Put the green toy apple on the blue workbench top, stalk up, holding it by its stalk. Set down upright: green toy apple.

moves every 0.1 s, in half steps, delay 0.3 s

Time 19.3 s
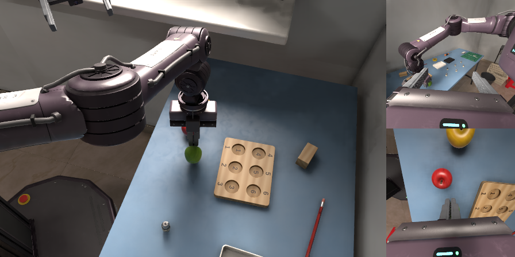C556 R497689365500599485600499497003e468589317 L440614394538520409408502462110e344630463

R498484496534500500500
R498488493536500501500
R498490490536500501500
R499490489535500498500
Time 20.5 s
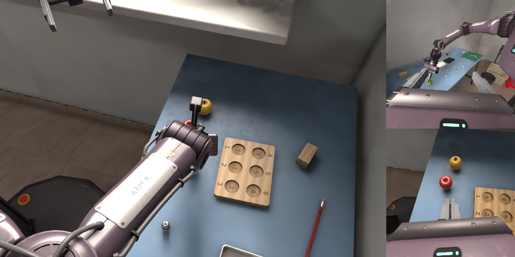C556 R497682361502580560600500496003e460594262 L440614394538520409408502462110e344630463

R497488487534500500500
R497488487535500498500
R497488487533500498500
R499490489527500499500
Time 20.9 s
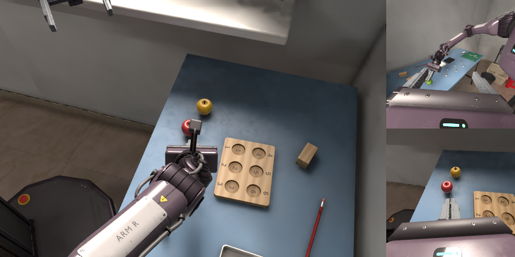C556 R497679358503562579600500496003e453598253 L440614394538520409408502462110e344630463

R499494494516500500500
hold
R497498500
hold
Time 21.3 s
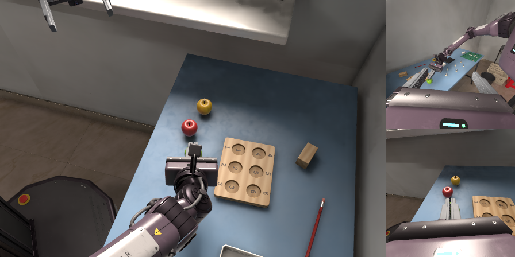C556 R497677356503543590600500496003e448601249 L440614394538520409408502462110e344630463

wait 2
R499498502
hold
R499498502
hold
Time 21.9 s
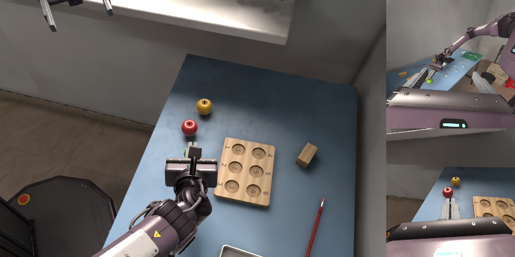C556 R497677356503542591600500496003e448602248 L440614394538520409408502462110e344630463

hold
R497504500
R497512500
R497524500
R498528499
